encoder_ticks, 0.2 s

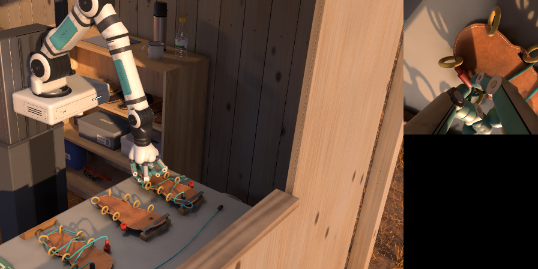R joints 0 35 123 11 20 2, 499 13 51, 6 6 -100, 98 -21 4, 37, tips 0 25 107, 12 -3 149, 16 22 108, -16 21 108, -10 -3 148. Torso joints 766. Base. Camera 1417 -1241 975, -44 79 -43, 86 51 7
2054,2443,3445,2169,2270,2069,37,0,25,107,12,-3,149,16,22,108,-16,21,108,-10,-3,148,766,0,0,2048

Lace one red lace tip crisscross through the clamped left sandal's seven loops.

2052,2444,3445,2169,2272,2060,36,0,25,107,4,-2,145,16,21,108,-16,21,108,-3,-2,145,766,0,0,2048
